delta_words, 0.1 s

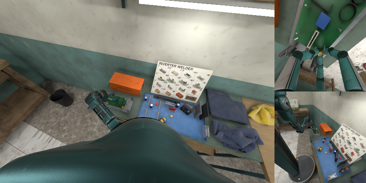R -284 725 358, -11 99 11, -27 8 -96, 14, tips 0 -13 150, 14 8 151, -14 8 151. Base. Camera 764, 0 84 54, 100 0 0

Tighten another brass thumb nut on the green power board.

R up 1 away 1 cw 6 close 14t500501500i495497498m505497498 B500500500
